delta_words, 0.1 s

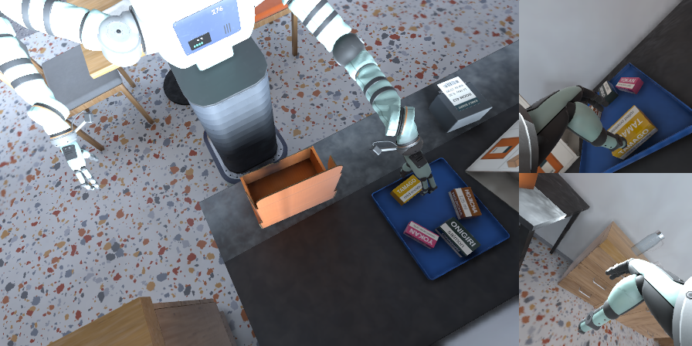R -596 752 337, 2 100 -9, 26 -9 -96, 81, tips 13 -10 103, 18 89 104, 4 90 105. L 344 826 288, 12 98 -18, -56 21 80, 60, tips 13 -3 105, 18 -76 106, 4 -76 105. Base. Camera 1682, -11 92 38, 99 12 0

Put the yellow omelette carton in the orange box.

R right 0t500500500m500500500 L down 28 tipaway 0 open 1t500500500i500500500m500500500 B500500500
